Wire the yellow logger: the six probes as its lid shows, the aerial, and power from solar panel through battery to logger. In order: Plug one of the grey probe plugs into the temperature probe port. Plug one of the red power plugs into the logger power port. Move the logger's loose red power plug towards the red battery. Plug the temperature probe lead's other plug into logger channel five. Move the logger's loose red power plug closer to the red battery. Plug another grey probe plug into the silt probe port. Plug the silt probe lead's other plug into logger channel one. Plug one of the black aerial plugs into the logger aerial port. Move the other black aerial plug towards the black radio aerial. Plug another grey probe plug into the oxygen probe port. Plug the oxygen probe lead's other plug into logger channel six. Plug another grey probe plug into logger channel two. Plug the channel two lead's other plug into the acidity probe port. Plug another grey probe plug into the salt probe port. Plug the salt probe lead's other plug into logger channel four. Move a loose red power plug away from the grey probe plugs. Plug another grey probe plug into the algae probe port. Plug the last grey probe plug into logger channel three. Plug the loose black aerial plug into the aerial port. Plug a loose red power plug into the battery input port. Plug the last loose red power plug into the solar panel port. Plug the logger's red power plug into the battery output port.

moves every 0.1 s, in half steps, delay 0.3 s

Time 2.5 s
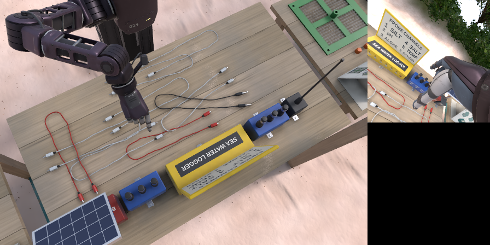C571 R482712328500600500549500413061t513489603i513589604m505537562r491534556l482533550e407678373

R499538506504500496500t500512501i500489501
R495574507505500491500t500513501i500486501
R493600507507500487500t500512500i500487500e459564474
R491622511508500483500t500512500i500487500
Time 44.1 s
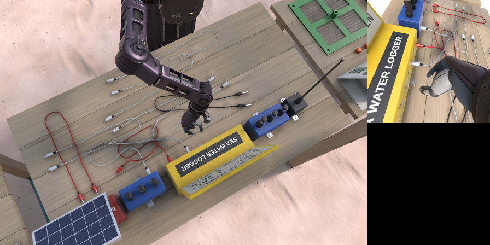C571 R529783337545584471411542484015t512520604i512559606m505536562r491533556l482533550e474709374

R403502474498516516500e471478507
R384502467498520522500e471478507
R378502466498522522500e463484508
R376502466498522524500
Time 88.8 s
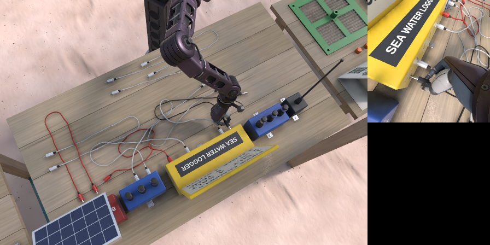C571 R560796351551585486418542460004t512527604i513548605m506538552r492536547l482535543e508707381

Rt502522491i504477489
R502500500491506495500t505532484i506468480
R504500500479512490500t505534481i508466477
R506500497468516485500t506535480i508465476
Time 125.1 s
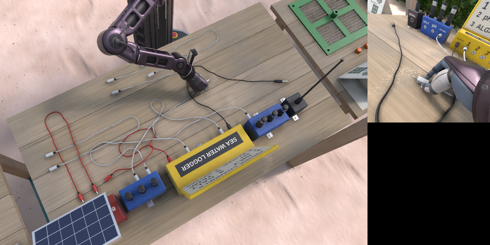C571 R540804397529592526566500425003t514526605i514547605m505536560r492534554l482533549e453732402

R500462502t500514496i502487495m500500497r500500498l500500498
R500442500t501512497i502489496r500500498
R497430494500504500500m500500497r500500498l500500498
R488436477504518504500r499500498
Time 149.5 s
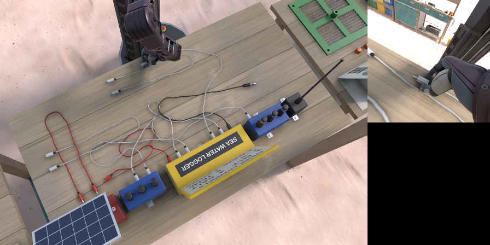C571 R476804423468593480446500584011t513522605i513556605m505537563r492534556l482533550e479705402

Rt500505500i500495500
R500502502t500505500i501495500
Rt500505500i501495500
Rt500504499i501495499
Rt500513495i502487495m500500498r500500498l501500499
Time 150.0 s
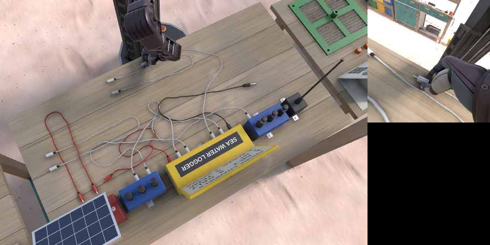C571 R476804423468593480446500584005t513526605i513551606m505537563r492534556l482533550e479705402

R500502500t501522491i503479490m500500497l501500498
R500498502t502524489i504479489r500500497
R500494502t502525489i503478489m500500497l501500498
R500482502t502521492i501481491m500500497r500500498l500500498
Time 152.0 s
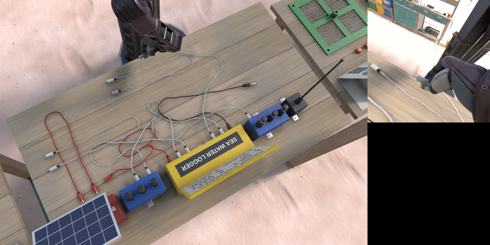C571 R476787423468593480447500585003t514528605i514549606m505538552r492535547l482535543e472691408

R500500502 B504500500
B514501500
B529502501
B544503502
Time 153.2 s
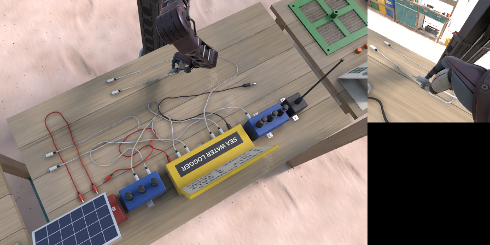C571 R511787405468593480446500584003t514528605i513549606m505538552r491536547l482535543e504691391

hold
hold
hold
hold
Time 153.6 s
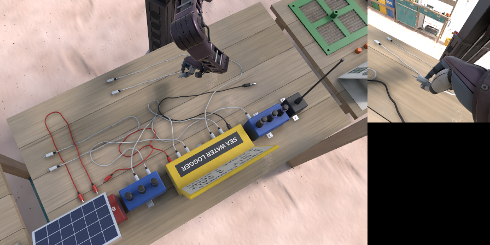C571 R518787402468593480446500584003t514528605i513549606m505538552r491536547l482535543e514691387

hold
hold
hold
R516498498498490498500
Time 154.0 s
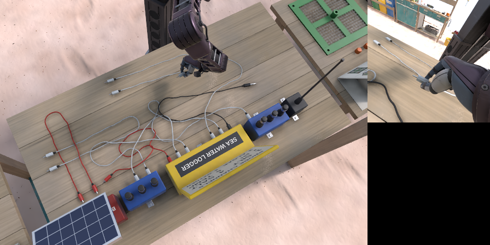C571 R518787402468593480446500584003t514528605i513549606m505538552r491536547l482535543e514691387

R535498492496478496500
R564498481491458493500
R588498473487444489500t501513495i502488495
R603498470486430483500t502515494i503485494e577494508
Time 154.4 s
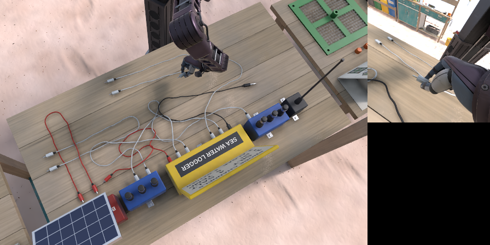C571 R519787402470593478442501582003t514528605i513549606m505538552r491536547l482535543e514691387

R611498467488426481500t502517494i503483493e563500508
R609500465490426479500t502519493i503481492e549500509
R607500463492428479500t502521492i503479490e533506505
R603500464496432478500t503523490i504477489e516512498
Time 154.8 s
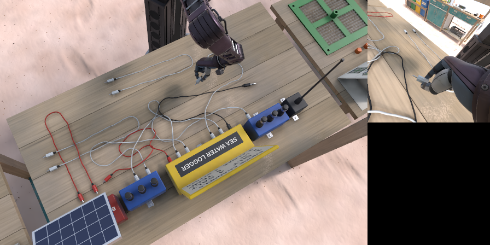C571 R537787396490592462416512553003t514528604i514549606m505538552r491536547l482535543e528690388

R603500464498434480500e510512495
R599502462500434480500
R599502462500436482500e497516492
R595504462502438482500e486526485
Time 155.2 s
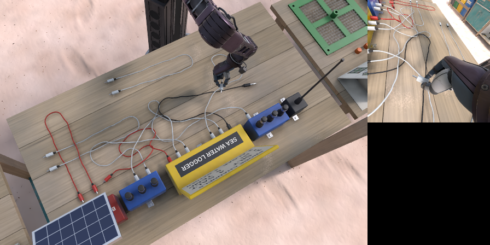C571 R559787388521590461404526508002t514528604i514549605m505538552r491536547l482535543e536691389

R587506461504444483500e486528485
R569514463505458487500
R551520465503472492500
R531526471
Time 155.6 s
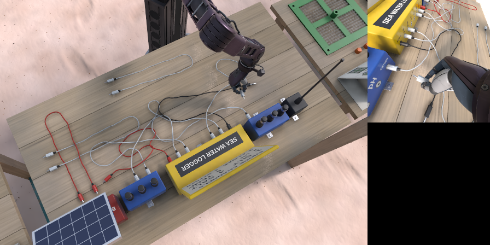C571 R579788382545586477412537469002t514529604i513549605m505538552r491536547l482535543e537694387

R519528474
R510524481500500498500t502519493i504480491
R507516487t501512496i502486495
R503508494t501510497i502489496
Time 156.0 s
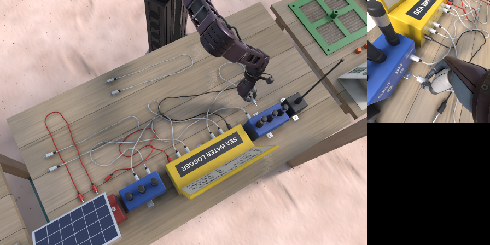C571 R589792375552584487421542456002t514529604i513549605m505538552r491536547l482535543e538699386

hold
hold
R498498502
hold
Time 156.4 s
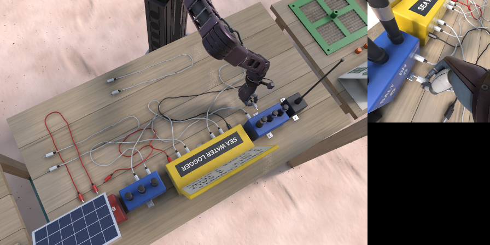C571 R590795373553584487421542456003t514528604i513549606m505538552r491536547l482535543e540702385

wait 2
R498498504
R496496504
hold
R498498502
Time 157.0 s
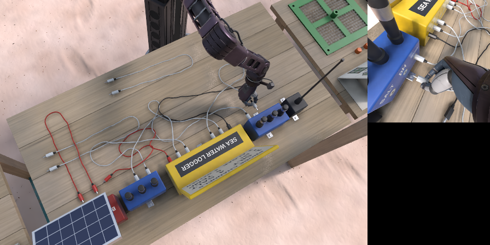C571 R590795373553584487421542456003t514528604i513549605m505538552r491536547l482535543e540702385

hold
hold
R509502489
R516506478502502502500
R518506478
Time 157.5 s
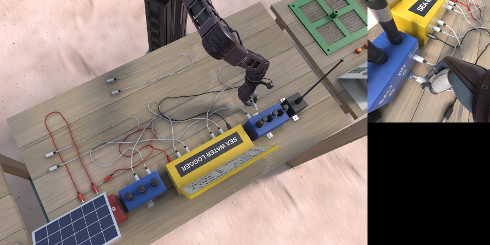C571 R589795373553584487421542456003t514528604i513549605m505538552r491536547l482535543e540701385

R513502485
R507498491
R503498494
R505498493
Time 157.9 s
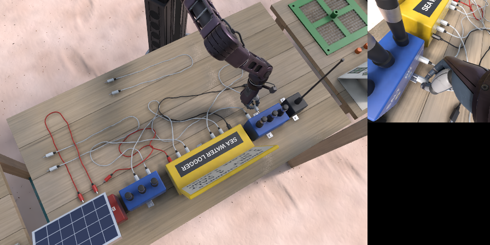C571 R592796369552585487420542457003t514528604i513549605m505538552r491536547l482535543e541703385

R505498493
R504498496
Rt502513496i502486495
Rt503516495i503484494
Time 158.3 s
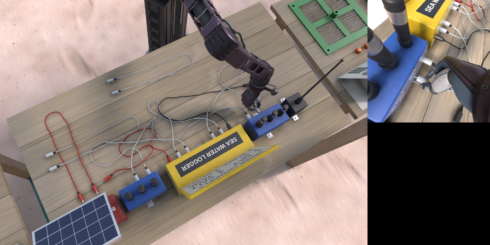C571 R593796367552585487420542457003t513528604i513549606m505538552r491536547l482535543e542703385

Rt503518493i503482492
Rt504520493i504479491
Rt504522491i504477489
R504498498t505532484i507468481m500500501
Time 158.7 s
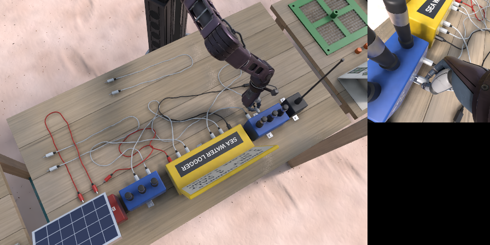C571 R593796367552585487420542457003t513528604i514549606m505538552r491536547l482535543e542703385

R508496495t506535480i508465477
R513496491t507536479i509464476
R517496486
R519498484
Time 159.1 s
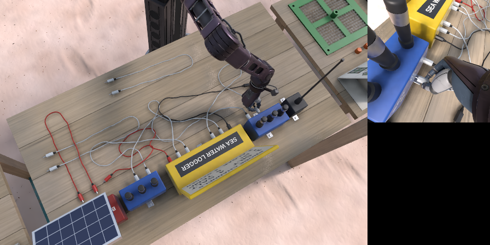C571 R593796367552585487420542457002t512529604i513549605m506538553r491536547l482535543e542703385

R520498482t507534480
R520498482
Rt509531482i509461474m500500499
Rt509532481i509461475
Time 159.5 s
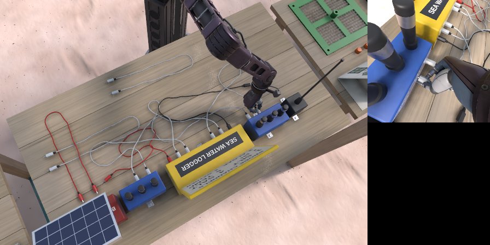C571 R595796365551585487420542457000t511532603i513551606m506538553r491536547l482535543e543704386

hold
hold
R504500500t504518493i504478491
R498498504500500500500t501500500i500499500
R498498504t500498500i500502500
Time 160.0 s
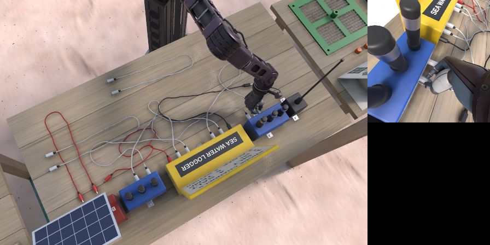C571 R596796364551585487420542458000t509533603i513552606m506538552r491536547l482535543e544705386

R498498504t500496500i499504500
R497488508t501491500i500507499m500500502r500500501l500500501
R493472513t502490501i500507499m500500504r500498505l500500503
R488454523t502493501i500504499m500499507r500499504l500499503
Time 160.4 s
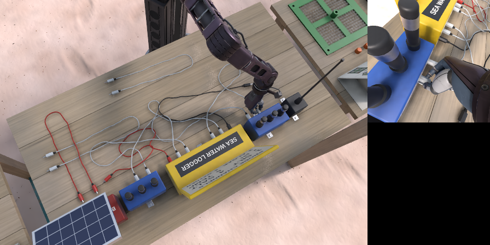C571 R596796364551585488420542458003t509530603i513554606m506538552r491536547l482535543e544704386

R483442532t502496501i500499500m500499506r501498504l501498505
R483446532i500498500m500499506r500500504l500499503
R486460525m500500502r500500504
R493482515t501500500m500500502l500500501
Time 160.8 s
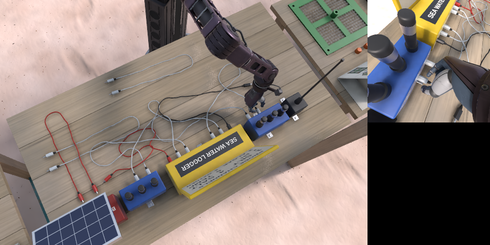C571 R595791366551585487420542458015t511521604i512561605m506537556r491534550l481535545e542701386

hold
R500500502
Rl501500501
hold
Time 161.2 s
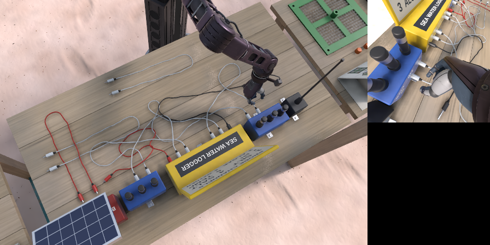C571 R592783371551585487420542457015t512520604i513559605m506537561r491534555l481534548e537695387

B498501496
Rl500499501 B492503482
B484506464
B477510447
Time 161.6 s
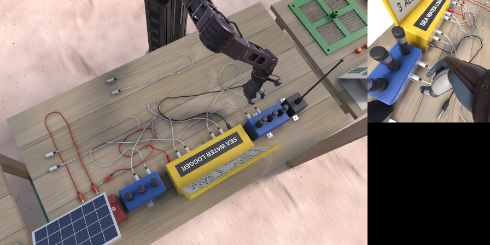C571 R592783371551585487420542458015t512520604i513559605m506536562r491534555l482533549e537695387

B473512438
B473512437
B476511442
B481508455
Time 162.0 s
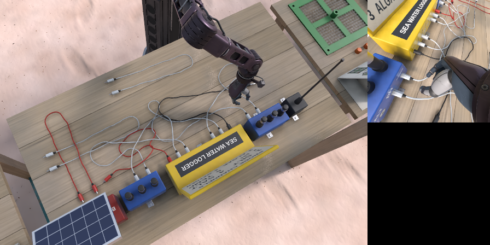C571 R568783371549585481415542469015t512520604i513559605m506536562r491534555l482532550e516695394

B489505473
hold
hold
hold
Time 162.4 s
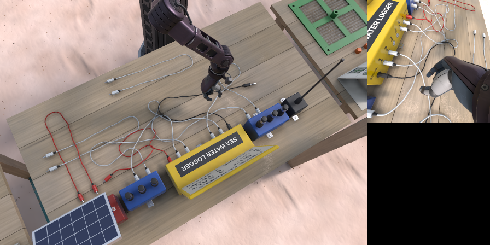C571 R546783374546585474412542480015t512520604i513559605m506536562r491534555l482532550e500695402

hold
hold
R491498507502510502500
R481498508505524506500
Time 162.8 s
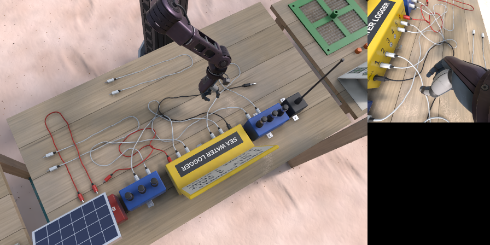C571 R546783373546585474411542480015t512520604i513559605m506536562r491534555l482532550e497695403

R463500512509546509500
R447500515513564513500
R436500519520576514500
R432500519523580512500e488506497
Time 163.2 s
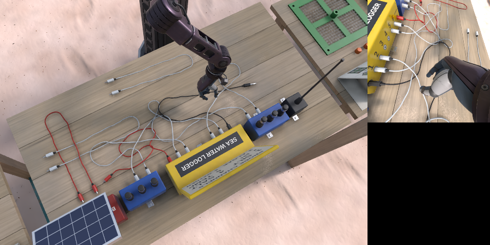C571 R543783374541587472409540490015t512520604i513559605m506536562r491534555l482532550e498695403

R429500517525582508500e482504500
R429498517527582505500e480498502
R429500517526584501500e468500503
R429500515526584495500e458502502
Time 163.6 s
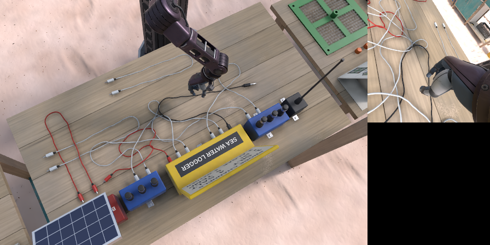C571 R530784377518593469414531541015t512520604i513559605m506536562r491534555l482532550e497696403

R427502515525584491500e446504505
R425500516523586488500e437502510
R427500517521586486500e419510516
R425500518518588482500e396522523
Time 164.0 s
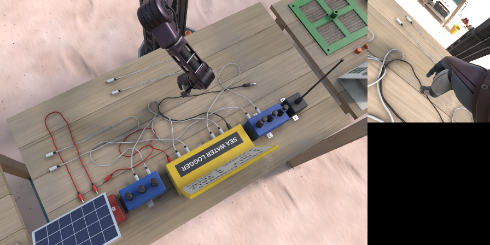C571 R515784380504598480452519585015t512520604i513559605m506536562r491534555l482532550e491696403

R423500518516588478500e379528536
R423500518512588477500e380524548
R429502517504588478500e395508559
R433502515498588480500
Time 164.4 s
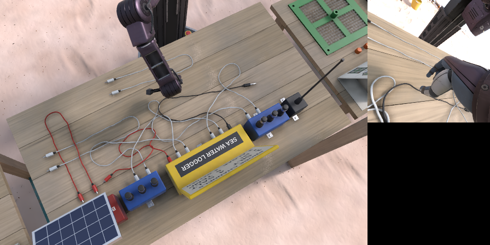C571 R501784383506599491510508599015t512520604i513559605m506536562r491534555l482532550e475697406

R437504510490588483500
R437502508487590487500
R437502508483592490500
R437502508481592492500
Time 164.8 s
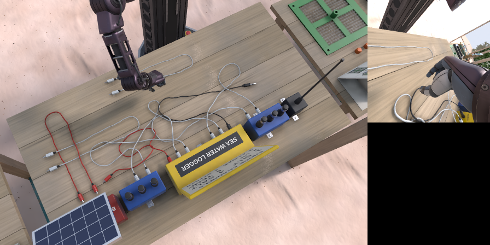C571 R487785385516598486565500576015t512520604i513559605m506536562r491534555l482532550e454699417

R440504508480590496500
R440504508480592498500
R442502508480590502500
R442502506480590504500
